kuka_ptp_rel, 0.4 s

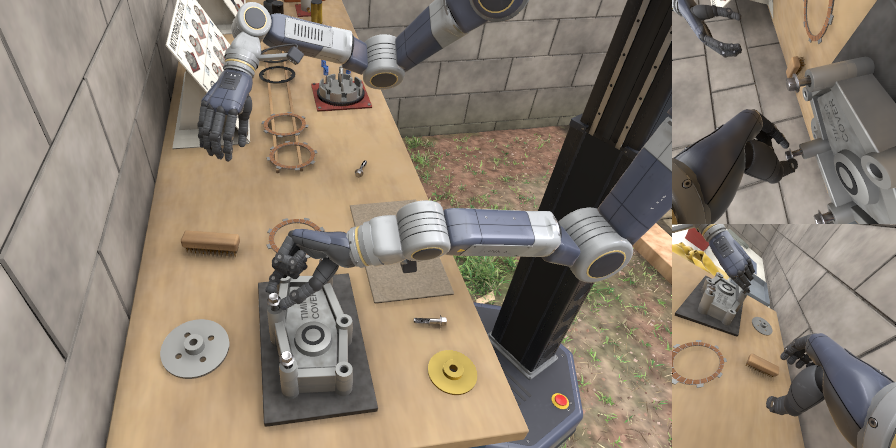R joints 62 51 -43 70 78 -80 -59, 558 -383 170, 21 15 -96, 72 64 26, 63, tips 15 8 125, 21 85 126, 4 86 125, -13 85 122, -28 88 109. L joints -23 29 0 73 23 -39 -92, 646 -55 125, 85 5 -52, -8 100 -3, 11, tips 17 -28 125, 16 -62 126, 7 -45 65, -10 -42 57, -22 -41 52. Torso joints 672. Base. Camera 850 390 718, -42 -60 -68, -83 56 1

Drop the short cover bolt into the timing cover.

R: PTP_REL {A1 -0.12, A2 0.21, A3 0.09, A4 -0.09, A5 0.03, A6 -0.08, A7 0.13}
R: GRIP(63.0)
L: PTP_REL {A1 -9.93, A2 -1.11, A3 2.79, A4 8.45, A5 -12.85, A6 -10.76, A7 23.16}
L: GRIP(18.5)
L: SET_thumb({thumb_x -1.3, thumb_y -0.1, thumb_z -0.3})
L: SET_index({index_x -0.3, index_y -0.9, index_z -0.1})
L: SET_middle({middle_x 0.0, middle_y 1.0, middle_z 7.0})
L: SET_ring({ring_x 0.2, ring_y 2.8, ring_z 4.7})
L: SET_little({little_x 0.7, little_y 1.3, little_z 3.9})
